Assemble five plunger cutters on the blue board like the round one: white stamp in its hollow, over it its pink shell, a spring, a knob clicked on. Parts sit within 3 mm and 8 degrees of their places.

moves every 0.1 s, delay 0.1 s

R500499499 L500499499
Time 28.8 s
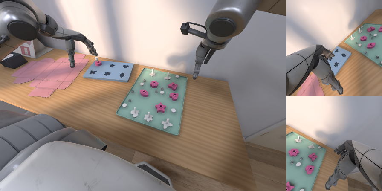C549 R558569349500600500550500587103t509490633i525612635m507613635r489613631e620520281 L434570368500600500450500413104t509510633i525388635m507387635r489387631e361563298 E529549

R500497499 L500496498
R500491498e500492501 L501490498e500491501
R501482498e500483501 L501482499e500482500
R501475498e500476501 L500475499e500475500
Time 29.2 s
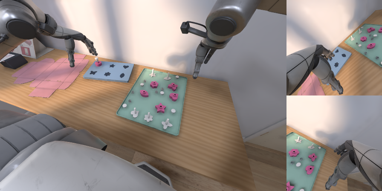C549 R558569349500600500550500587103t509490633i525612635m507613635r489613631e620521281 L434570368500600500450500413104t509510633i525388635m507387635r489387631e361564298 E529549

R500472498e499475500 L500471498e500473501
R500471499e498476500 L500471498e500474502
R500476499e499480501 L500476499e501478502
R501478499e500480501 L501478499e500479501
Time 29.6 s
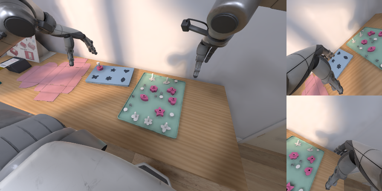C549 R558567349500600500550500587103t509490633i525612635m507613635r489613631e620519281 L434568368500600500450500413104t509510633i525388635m507387635r489387631e361562298 E529549

R501478498e500479501 L501477499e500477501
R500480498e500480501 L501480498e500478499
R500487498e500485502 L500486498e499483498
L500494498
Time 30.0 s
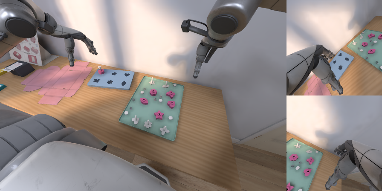C549 R558569349500600500550500587103t509490633i525612635m507613635r489613631e620520281 L434569368500600500450500413104t509510633i525388635m507387635r489387631e361562298 E529549

hold
hold
hold
hold
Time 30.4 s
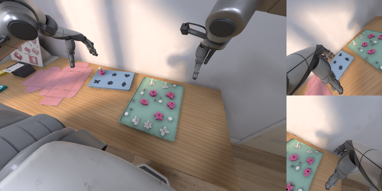C549 R558569349500600500550500587103t509490633i525612635m507613635r489613631e620520281 L434570368500600500450500413104t509510633i525388635m507387635r489387631e361562298 E529549

B500501500
B499506501
B497514503
B495522505
B493530507
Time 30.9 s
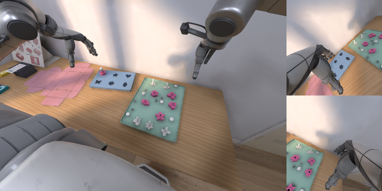C549 R558569349500600500550500587103t509490633i525612635m507613635r489613631e619520281 L433570368500600500451500413104t509510633i525388635m507387635r489387631e360563298 E529549

B491538508
B489545509
B488551511
B487556512
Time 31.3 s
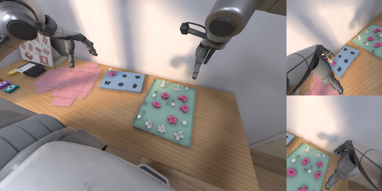C549 R558569349500600500550500587103t509490633i525612635m507613635r489613631e619520281 L434570368500600500450500413104t509510633i525388635m507387635r489387631e360563298 E529549

B486560513
B485563514
B484566515
B484568515
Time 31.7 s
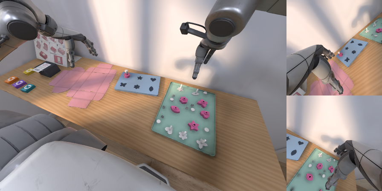C549 R558569349500600500550500587103t509490633i525612635m507613635r489613631e620520281 L434570368500600500450500413104t509510633i525388635m507387635r489387631e361563297 E529549

B484568515
B484567514
B485565514
B486562513
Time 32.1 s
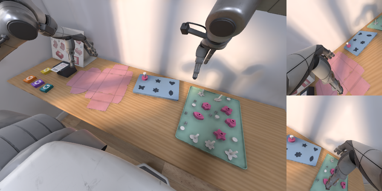C549 R558569349500600500550500587103t509490633i525612635m507613635r489613631e620520280 L434570368500600500450500413104t509510633i525388635m507387635r489387631e361562297 E529549

B487557513
B487552511
B489547510
B491541509
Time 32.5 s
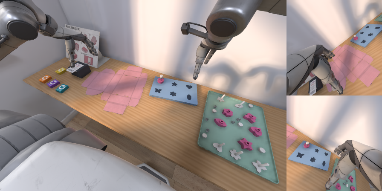C549 R559569349500600500550500587103t509490633i525612635m507613635r489613631e623520279 L434570368500600500450500413104t509510633i525388635m507387635r489387631e364562297 E529549

B492534508
B494525506
B496517503
B498509502
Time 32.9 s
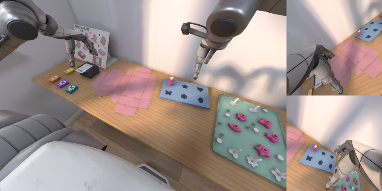C549 R559569349500600500550500587103t509490633i525612635m507613635r489613631e622520280 L435570367500600500450500413104t509510633i525388635m507387635r489387631e363562297 E529549

hold
hold
hold
hold
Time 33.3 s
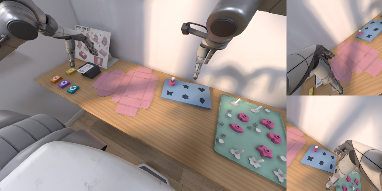C549 R558569349500600500550500587103t509490633i525612635m507613635r489613631e620520281 L434570368500600500450500413104t509510633i525388635m507387635r489387631e361562298 E529549

hold
E490499
E465496
E431492
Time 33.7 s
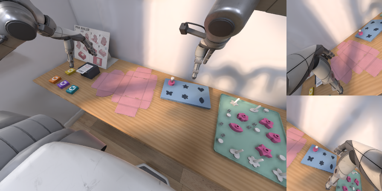C549 R550569352500600500543500590103t509490633i525612635m507613635r489613631e617520289 L425570363500600500457500410104t509510633i525388635m507387635r489387631e357563288 E525549

E398489
E377487
E374486
E389488
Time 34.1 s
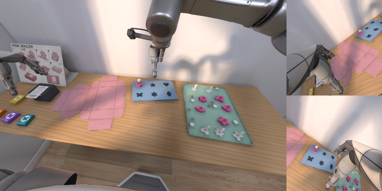C546 R497570362500600500502500600103t509490633i525612635m507613635r489613631e584521331 L379571319500600500498500400104t509510633i525388635m507387635r489387631e348563223 E501546

E420491
hold
hold
hold
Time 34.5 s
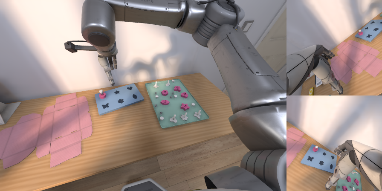C544 R463570355500600500475500597103t509490633i525612635m507613635r489613631e555521349 L361571283500600500525500403104t509510633i525388635m507387635r489387631e357564182 E486544

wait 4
Rm500499500
Ri497500500m499484499r500491501
Ri494500500m498457486r499460495
Ri493500499m500442461r500434467
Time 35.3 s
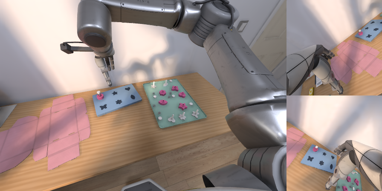C544 R463570355500600500475500597095t509490633i522612635m505591632r488597632e554521350 L361571282500600500525500403104t509510633i525388635m507387635r489387631e357564181 E485544

Ri495500499m501456450r500446446
Rm502481463r502475453
Rr501497474
Rm500499495
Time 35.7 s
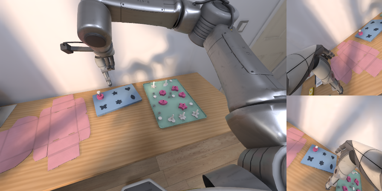C544 R463570355500600500475500597073t509490633i517612634m506548582r489543576e554521350 L361571282500600500525500403104t509510633i525388635m507387635r489387631e357564181 E485544

Rr500500495
Rr500500498
R501500499
R500502496497500502500
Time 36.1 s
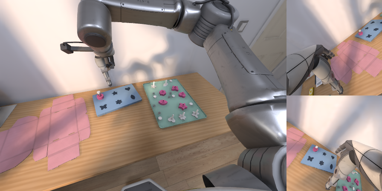C544 R462571355500600499475501597073t509490633i517612634m506547580r489543571e554521350 L361571282500600500525500403104t509510633i525388635m507387635r489387631e357564181 E485544

R499505492492501506500e505507502
R497508487486502509500e509510503
R495510481481502513500e513515504
R492508476475504517500e517521505
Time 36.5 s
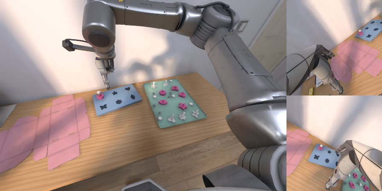C544 R460574349488598482476515596073t509490633i517612634m506547580r489543571e558525351 L361571282500600500525500403104t509510633i525388635m507387635r489387631e357564181 E485544

R491504473469507521500e522526505
R489496472464510524500e526531505
R489484475459514527500e530534503
R490472483453519529500e535537501
